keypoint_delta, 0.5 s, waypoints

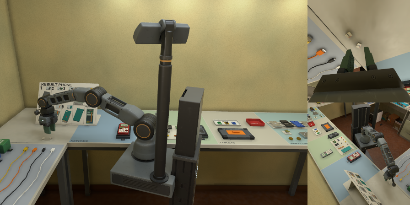R -610 676 1270, -1 100 0, 29 1 96, 30. Base. Camera 735, 1 35 94, 100 -4 0

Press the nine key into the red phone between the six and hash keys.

R499512499531500502473500502
